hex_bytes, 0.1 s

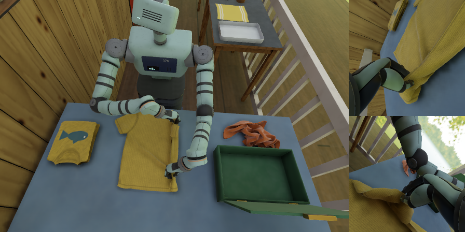R 40 796 464, 20 98 -1, 98 -20 -4, 0, tips 14 37 103, 19 48 105, 4 45 104. L 39 838 195, 7 96 -26, 100 -7 0, 0, tips 14 -35 103, 18 -48 105, 3 -48 104. Base. Camera 1697, 4 85 53, 100 -5 0

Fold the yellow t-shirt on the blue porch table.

8017938107B2804802FFF8008008008008008008008008008017B280F7DA7B9853FE5800800800800800800800800800800800800
